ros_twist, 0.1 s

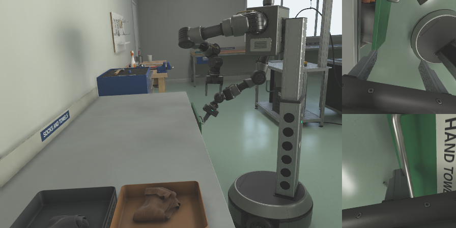R 494 -10 675, 47 29 -83, 70 44 55, 0. L 352 143 921, 7 4 -100, -84 -53 -8, 80. Base. Camera -370 1859 1321, 50 -82 -27, -86 -51 -5

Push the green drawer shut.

right_twist: {linear: {x: 0.021, y: 0.016, z: -0.005}, angular: {x: 0.00, y: 0.00, z: 0.00}}
right_gripper: {position: 0.001}
left_twist: {linear: {x: 0.000, y: 0.000, z: 0.000}, angular: {x: 0.00, y: 0.00, z: 0.00}}
left_gripper: {position: 0.080}
cmd_vel: {linear: {x: 0.000, y: 0.000}, angular: {z: 0.00}}
